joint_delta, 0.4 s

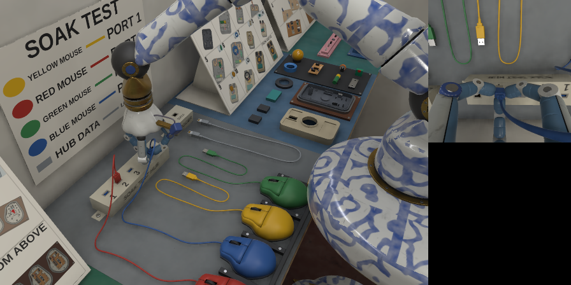R joints 12 61 38 80 -43 56 -22, 595 101 61, -3 -2 -100, 51 86 -3, 10, tips 0 -15 133, 11 10 132, -8 5 129. Torso joints 585. Base. Camera 131 616 675, 37 -66 -65, -87 -49 0

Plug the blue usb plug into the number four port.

R462591509304541647411490t500508496i491490493m505497497 B500500500
